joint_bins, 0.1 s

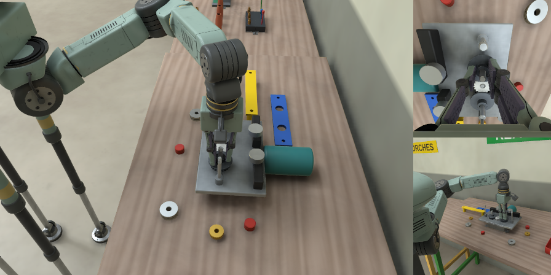R joints -37 107 78 100 71 98 25, 696 -129 99, 0 0 -100, -100 0 0, 21. Torso joints 602. Base. Camera 708 -646 670, -6 70 -71, 100 7 -1

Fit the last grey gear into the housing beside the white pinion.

128 128 128 128 128 128 128 40 128 128 128 128
